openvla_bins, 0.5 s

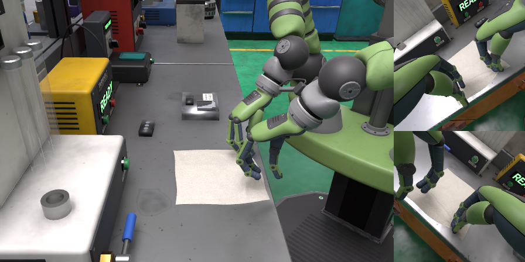R 126 49 861, 5 88 47, -95 18 -23, 0, tips 15 33 146, 23 41 144, 6 44 144. L 150 86 743, 5 82 57, 99 3 -13, 28, tips 15 -20 147, 23 -62 144, 6 -63 144. Camera 503, 2 -86 -51

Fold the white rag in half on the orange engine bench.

128 128 128 128 128 128 0 128 128 128 128 128 128 128 128 128 127 145 140 128 130 129 56 128 130 128 128 127 129 128 129 128
